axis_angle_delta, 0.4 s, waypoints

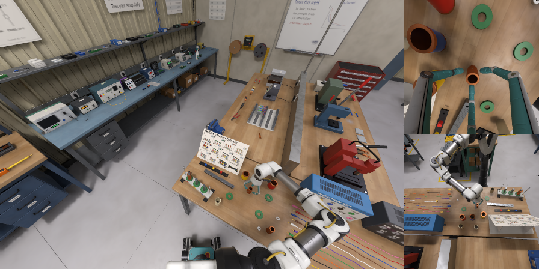R 467 -400 64, 0 0 -100, -77 64 0, 48, tips 0 -30 199, 26 15 199, -26 15 199. Base. Camera 56 -13 1137, 68 -1 -73, -2 -100 -1

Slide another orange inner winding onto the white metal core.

position: 0.0 0.0 -1.1; rotation: 0.10 -0.98 0.15 0.1; gripper: 4.8; thumb: 0.0 0.0 -0.1; index: 0.0 0.0 0.0; middle: 0.0 -0.1 0.0
base: 0.0 0.0 0.0
